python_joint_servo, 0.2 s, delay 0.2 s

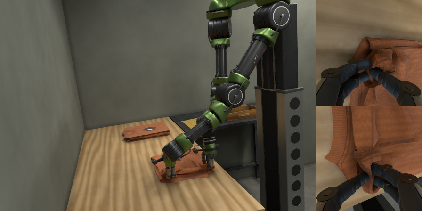R joints -47 7 77 10 -71 140, 367 57 38, -4 -40 -91, -9 -91 41, 1, tips 0 -8 143, 12 9 146, -12 12 146. L joints -2 31 30 65 -80 62, 572 46 37, -4 -40 -91, -9 -91 40, 0, tips 0 8 144, 12 -6 145, -12 -5 146. Torso joints 772. Base. Camera 934 1261 646, -27 -94 -20, -95 30 -12
right.servo_j([-0.816, 0.117, 1.344, 0.175, -1.239, 2.446])
right.gripper.move(0.001)
right.move_thumb(0.000, -0.008, 0.143)
right.move_index(0.012, 0.009, 0.146)
right.move_middle(-0.012, 0.012, 0.146)
left.servo_j([-0.042, 0.540, 0.527, 1.138, -1.405, 1.090])
left.gripper.move(0.000)
left.move_thumb(0.000, 0.008, 0.144)
left.move_index(0.012, -0.006, 0.145)
left.move_middle(-0.012, -0.005, 0.146)
torso.move(0.772)
base.move(0.000, 0.000, 0.000)

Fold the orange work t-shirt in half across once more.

right.servo_j([-0.813, 0.124, 1.334, 0.176, -1.236, 2.443])
right.gripper.move(0.000)
right.move_thumb(0.000, 0.019, 0.125)
right.move_index(0.012, -0.015, 0.132)
right.move_middle(-0.012, -0.014, 0.133)
left.servo_j([-0.033, 0.559, 0.495, 1.137, -1.406, 1.075])
left.move_thumb(0.000, -0.021, 0.125)
left.move_index(0.012, 0.014, 0.134)
left.move_middle(-0.012, 0.019, 0.132)
